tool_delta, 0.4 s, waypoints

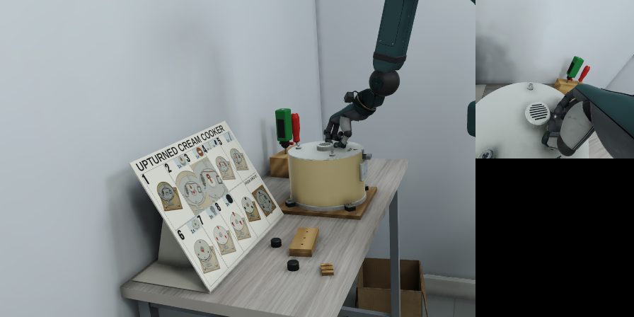R 237 347 1369, -35 93 -10, -35 -3 94, 8, tips 18 30 106, 18 64 108, 6 44 74. Base. Camera 499, -2 25 97, 100 10 0

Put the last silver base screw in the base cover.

R500499500498504503501t500500500i500499500m500500500 B500500500
